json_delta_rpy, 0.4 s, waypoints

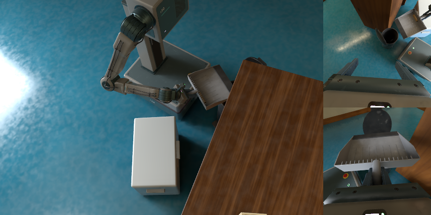R 382 -200 562, 40 69 -61, 86 -50 0, 22. L 440 386 958, 34 -27 -90, -83 -54 -15, 110. Camera 891 -876 2113, -35 29 -89, 80 59 -13

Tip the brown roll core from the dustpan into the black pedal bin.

{"right": {"position": {"x": 8.7, "y": 14.3, "z": -27.4}, "rotation": {"roll": -15.1, "pitch": 8.3, "yaw": -2.1}, "grip": 0.00}, "left": {"position": {"x": 0.2, "y": -0.6, "z": -0.1}, "rotation": {"roll": 0.0, "pitch": -0.1, "yaw": 0.0}}}
